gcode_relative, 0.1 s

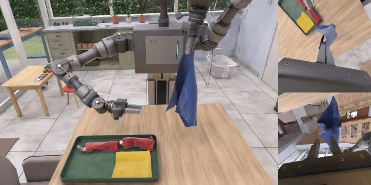R 426 -142 200, 18 98 0, -98 18 -1, 31. L 430 89 499, 6 -16 -99, -63 76 -16, 2. Base. Camera 1267 -65 756, -88 -7 -48, -6 100 -4

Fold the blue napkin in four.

T2 G91 G1 X-2.4 Y-2.0 Z-0.3 A0.6 B-0.5 C-3.2 S2.9
